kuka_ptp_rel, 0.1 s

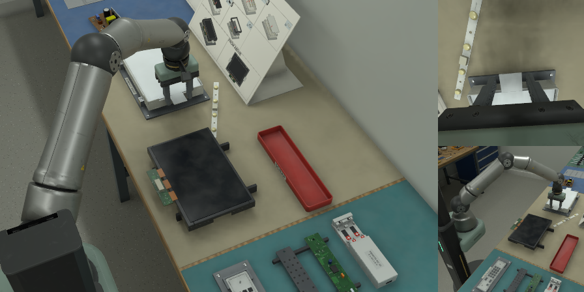R joints 42 49 -8 74 7 58 -51, 476 -460 56, 0 0 -100, 0 100 0, 54. Torso joints 426. Base. Camera -701 -29 1220, 61 -29 -74, -43 -90 0

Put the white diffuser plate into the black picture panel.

PTP_REL {A1 0.00, A2 0.06, A3 0.00, A4 0.02, A5 0.01, A6 -0.07, A7 0.00}
